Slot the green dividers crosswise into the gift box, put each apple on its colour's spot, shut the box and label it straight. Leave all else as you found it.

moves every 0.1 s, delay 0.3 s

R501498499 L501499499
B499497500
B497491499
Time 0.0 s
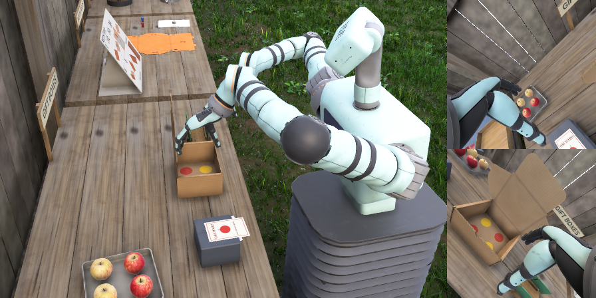C534 R500703604500600500403500476081t513490603i518589604m503590605e580659657 L486666503500600500597500524081t513510603i518411604m503410605e541619440

L502498501 B494482498
B491473496
R502500505 B487465495
B485457495
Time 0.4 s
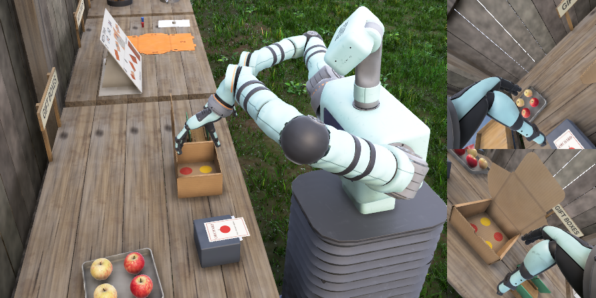C534 R501702606500600500403500477081t513490603i518589604m503590605e580659659 L486666505501600500597499523081t513510603i518411604m503410605e541619442

B483451494
B481446493
B479442492
B478439492
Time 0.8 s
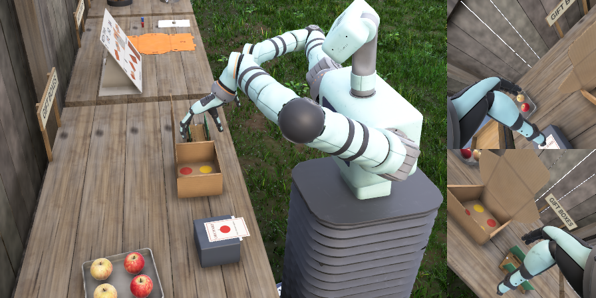C534 R505703630500600500402500478081t513490603i518589604m503590605e586659681 L488666529500600500598500522081t513510603i518411604m503410605e542619465

B478437492
B478437492
B479439492
B479441492
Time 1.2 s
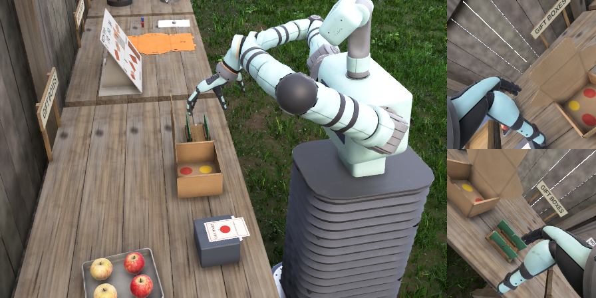C534 R509703657500600500402500480081t513490603i518589604m503590605e591659703 L491666556501600500598500520081t513510603i518411604m503410605e543619487

B480444493
B482449494
B485455494
B487462495
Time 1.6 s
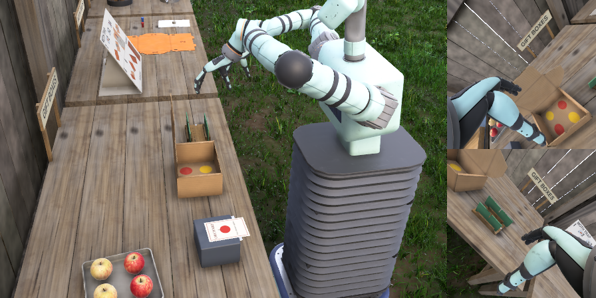C534 R515703688500600500402500483081t513490603i518589604m503590605e598659732 L495666588501600500598500517081t513510603i518411604m503410605e545619518

B489470496
B492479497
B496488499
hold
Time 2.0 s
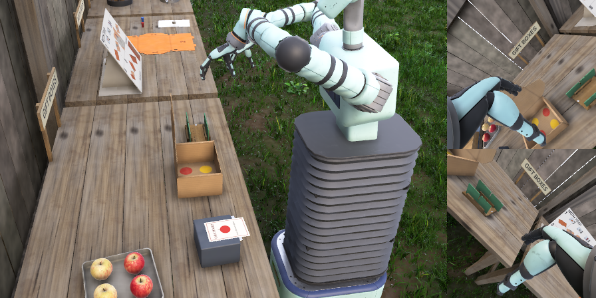C534 R520703710500600500401500484081t513490603i518589604m503590605e603658754 L498666610500600500599500516081t513510603i518411604m503410605e547619540

hold
hold
hold
hold
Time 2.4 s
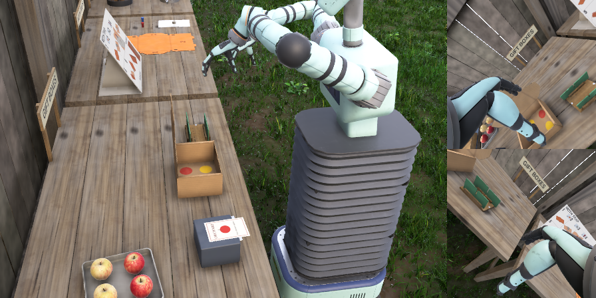C534 R521703714500600500401500485081t513490603i518589604m503590605e605658760 L499666614501600500599499515081t513510603i518411604m503410605e548619547

hold
hold
hold
R501498498
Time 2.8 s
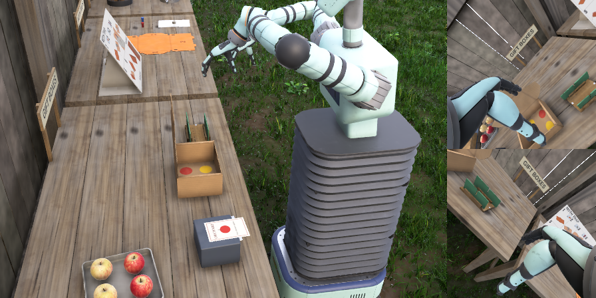C534 R521703715500600500401500485081t513490603i518589604m503590605e606659760 L499666615500600500599500515081t513510603i518411604m503410605e548619547

Re498510500
Re497522500
Re496530500
Re495535498
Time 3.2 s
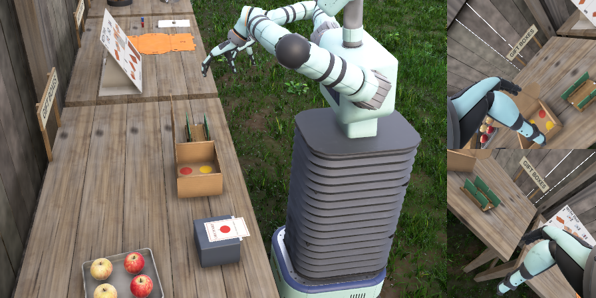C534 R521703714500600500401500485081t513490603i518589604m503590605e605661760 L499666614501600500599500515081t513510603i518411604m503410605e548619547

R501498499e492534496 L501498499
Re493536495
R499500495t500504501i500496501m500496500e488530494 L501500498502500500500t500496501i500504501m500504500
R492503485499500500500t500510501i500490501m500490500e481512498 L501501497505500501500t500490501i500510501m500510500
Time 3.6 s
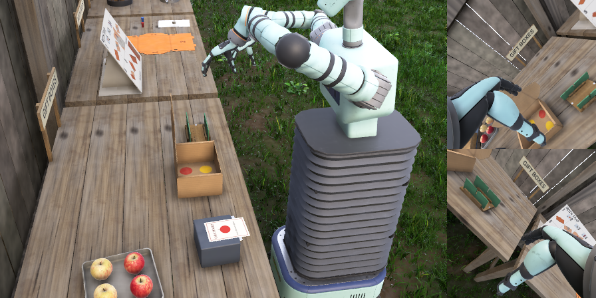C534 R521703714500600500401500485081t513490603i518589604m503590605e604675759 L499666615500600500599500515081t513510603i518411604m503410605e548619547

R486507474498500500500t500511501i500488501m500488500e472495501 L500505495509500502500t500489501i500512501m500512500
R480510464497500500500t500513500i500488500m500488500e461488500 L499509492514500502500t500487500i500512500m500512500
R476512458496500500500t500511500i500489500m500488500e453486497 L498511491518500502500t500489500i500511500m500512500
R475513456496500500500t500511500i500489500m500488500e450492493 L498511491519500503500t500489500i500511500m500512500
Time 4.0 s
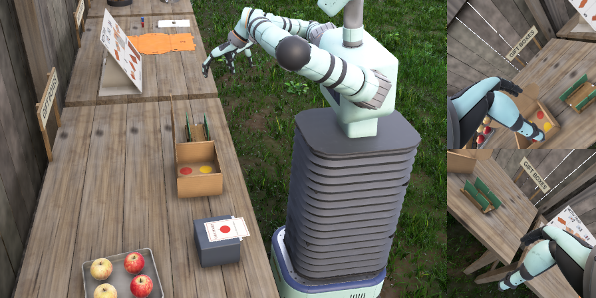C534 R519705710500600499401500485074t513496605i518582606m503583605e599683758 L499667614499600505599500515074t513504605i518418606m504417605e548620545

R475513457496500500500t500513500i500489500m500488500e449507486 L499512491518500503500t500487500i500511500m500512500
R475513458496500500500t500512500i500489500m500488500e452523479 L499512491518500503500t500488500i500511500m500512500
R475513457495500500500t500506499i500496499m500498499e455532473 L499512492519500503500t500494499i500504499m500502499
R475513456495500500500t500499500i500498500m500499500e458534468 L499512492519500503500t500501500i500502500m500501500
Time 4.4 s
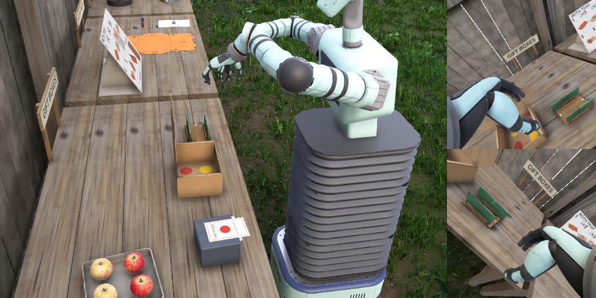C534 R506712690502600494401501485043t513511605i518566606m503567605e574679755 L497673611495594534599499515043t513489605i518434606m504433605e549632530

R475514455496500500500t500502500i500498500m500497500e462532464 L499513491518500503500t500498500i500502500m500503500
R475514455496499500500t501509499i500493499m500495500e467529462 L498512491518500503500t501491499i500507499m500504500
R478513459496499500500t500501500i500499500m500499500e473525463 L499511492518500503500t500499500i500501500m500501500
R482511467497500501500t500503500i500497500m500499500 L500511493516500502500t500497500i500502500m500501500
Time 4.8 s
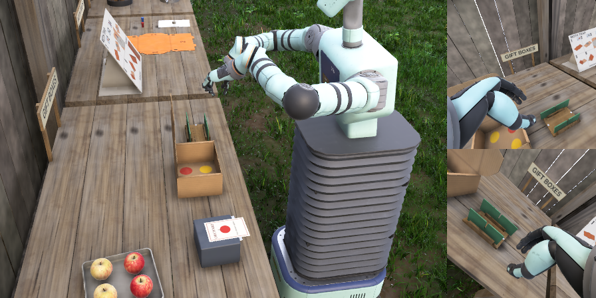C534 R495719671503599488401501485033t513516604i518561605m503562605e555692742 L495678609491580559599500515033t513484604i518439605m504438605e553646518

R487506476t499498500i500502500 L500508495512500502500t499502500i500498500
R494502489i500501500 L500505497509500502500
R500500498499500500500 L500503499506500501500i500499500
hold
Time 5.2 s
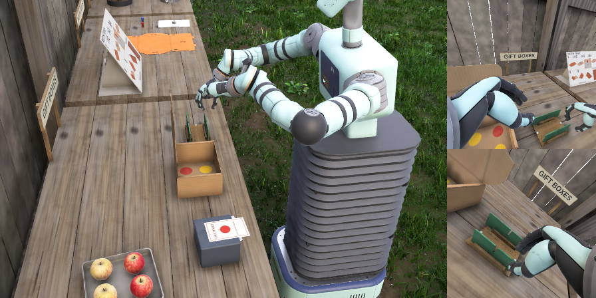C534 R486724655503599484401500484025t513521604i518557605m503559605e545700728 L494683606488564576599500515026t513479604i518442605m504441605e558658511

hold
hold
hold
hold
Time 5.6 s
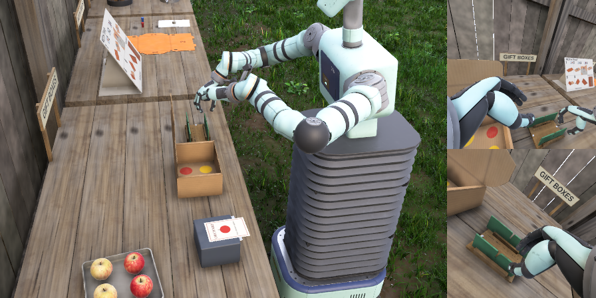C534 R486724655503599483401500484026t512520604i518559605m504559605e545700728 L494684606488560579599500515027t513480604i518441605m504441605e559661510

R501498500
R502497500 L502497500
hold
R501497500 L502498500
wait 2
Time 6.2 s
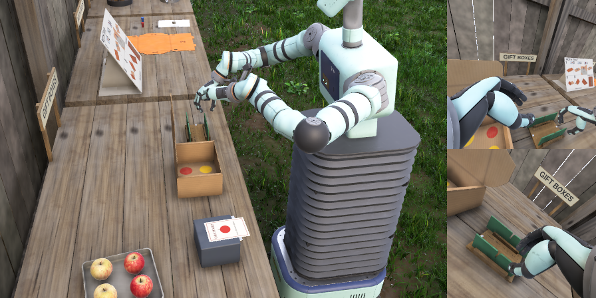C534 R486724655503599483401500484026t512520604i518559605m504559605e545700728 L494684606488560579599500515027t513480604i518441605m504441605e559660510

R501506502t500501500i500499500m500498500
R500514504t500504500i500496500m500495500
R501518504500499500500
R501518504t500504500i500496500m500495500
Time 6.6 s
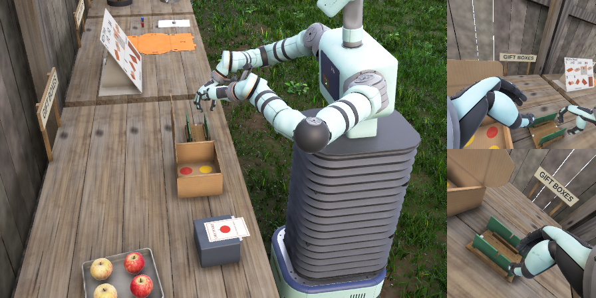C534 R486725655503599483401500484026t512520604i518559605m504558605e546701728 L494684606488560579599500515027t513480604i518441605m504441605e559660510

R500518502t500503500i500495500m500495500
R501516500t500503500m500495500
R502509500t500503500i500495500m500495500
Rt500503500i500495500m500495500
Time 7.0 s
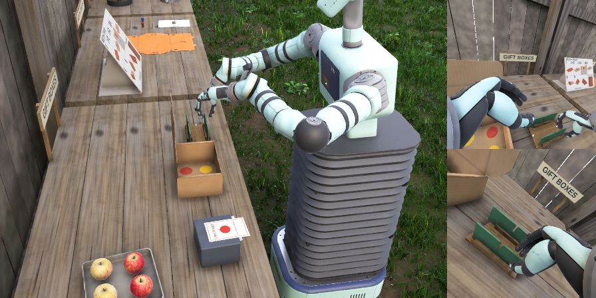C534 R485732657503599483401500483017t513524604i518554605m504553605e548704729 L494684606488560579599500515027t513480604i518441605m504441605e559660510

Rt500503500i500495500m500495500
Rt500504500i500495500m500495500
Rt500504500i500495500m500495500
Ri500495500m500500499
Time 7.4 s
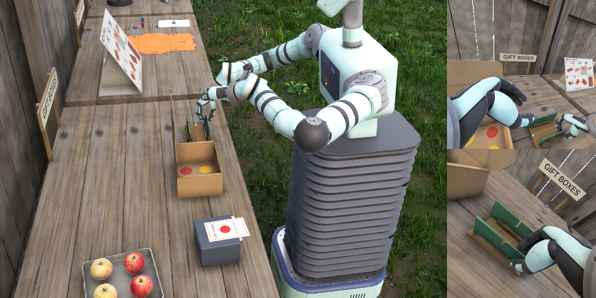C534 R486736657503599483401500483007t513527604i518548605m504547605e550706728 L494684606488560579599500515027t513480604i518441605m504441605e559660510

Rt500504500i500497500
Rt500504500i500499499
Rt500501500i500496499m500498500
Rt500504498i499493497m500496499
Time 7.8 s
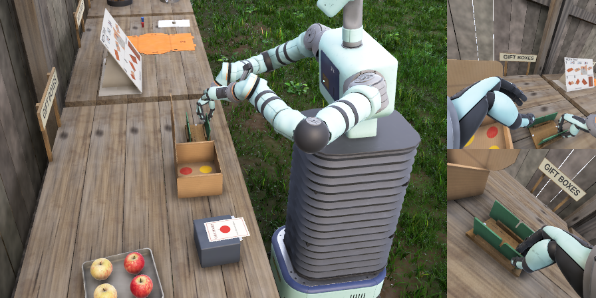C534 R485736657503599483401500483002t513531604i518545606m503546605e550706728 L494684606488560579599499515027t513480604i518441605m504441605e559660510

Rt501508496i499491496m500495498
Rt501510496i499490496
Ri499491497
hold
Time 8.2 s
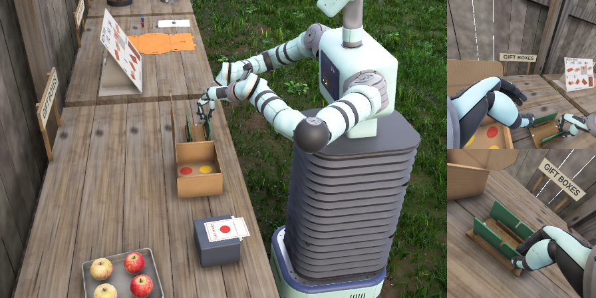C534 R485736657503599483401500483000t513532604i518543606m503544605e550706728 L494684606488560579599499515027t513480604i518441605m504441605e559660510

hold
R501485499 L501502499504500501500
R501472498499500500500 L500505497509500502500
R501471495494500499500 L499508495513500502500
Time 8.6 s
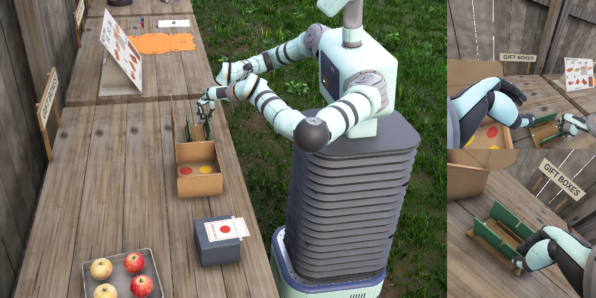C534 R485736657503599483401500483000t513532604i518543606m503544605e550706728 L494684606488560579599500515027t513480604i518441605m504441605e559660510

R501477491488500498500 L498511494516500502500
R501484488485500498500 L498513495517500503500
R501488486484500498500 L498513495517500503500
R501490486483500497500 L498512495517500503500
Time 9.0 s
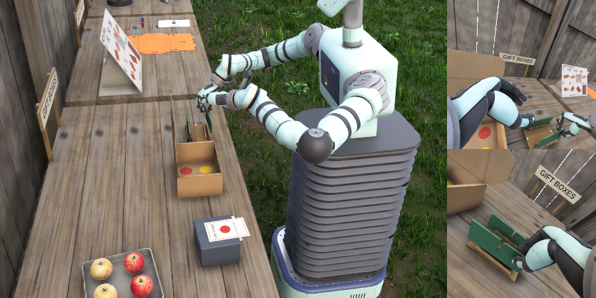C534 R486726655504597477401500484000t513532604i518542606m503544605e548702729 L494686605487547587599499515027t513480604i518441605m504441605e562668508

R501491486482500497500 L498512495517500503500
R501491485482500498500 L498513495517500503500
R501491485482500497500 L499513495517500503500
R501491485483501497500 L499513495517500503500
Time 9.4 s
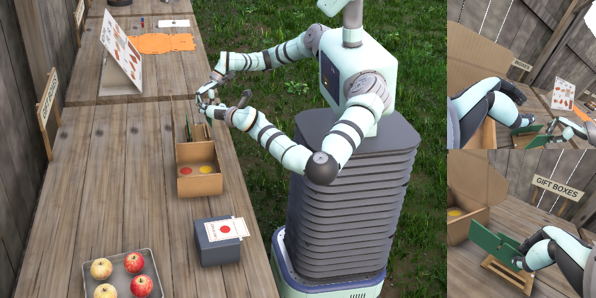C534 R486721648508588453401500483000t513532604i518542606m503544605e549705729 L492692603486522596599500515027t512480604i518441605m504441605e568685508

R501491485483501498500 L498513496517500503500
R501492485482500498500e508517487 L497512496517500502500
R501492485482500497500e507517485 L498512496516500502500
R501492485483500497500 L499510497514499502500
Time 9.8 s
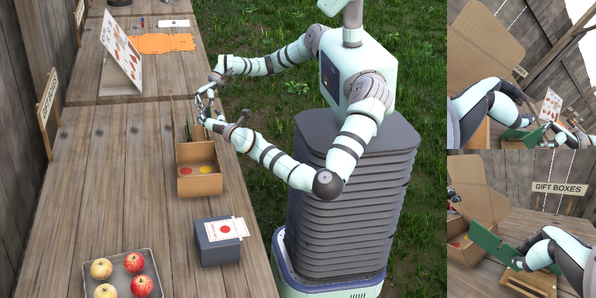C534 R486717640511570429401500484000t513532604i518542606m503544605e553711725 L491698600486493599599500514027t512480604i518441605m504441605e576705514

R501491484483500498500 L499507497511499502500
R502492484483501498500
R501492485483501497500
R501493488486500498500
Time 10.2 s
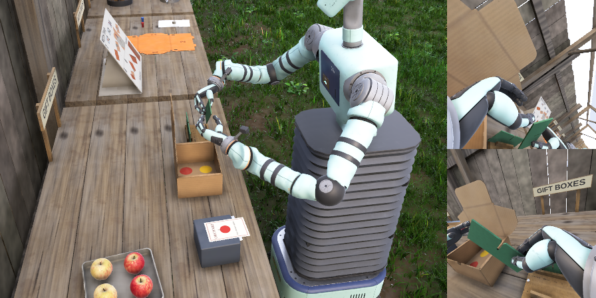C534 R486713632514548413401500484000t513532604i518542606m503544605e556718719 L490702598486472595599500515027t512480604i518441605m504441605e579714521

R502495491490500499500
R501497495494500499500
R501498498
hold
